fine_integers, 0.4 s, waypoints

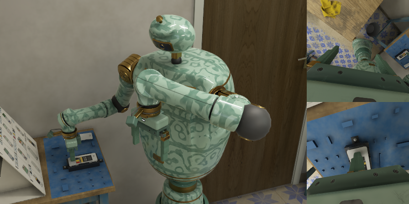R 281 -428 47, 0 0 -100, -43 -90 0, 0. L 368 184 436, 0 0 -100, 0 -100 0, 110. Base. Camera 1017 880 1074, -62 -64 -45, -72 69 -1
28066,-42772,4683,30612,-6958,-18,0,36756,18411,43606,31390,15,-65,11000,0,0,0

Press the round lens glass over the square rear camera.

28006,-42696,3136,30626,-6968,-15,29,36827,18424,43568,31398,21,-24,11000,-12,36,1
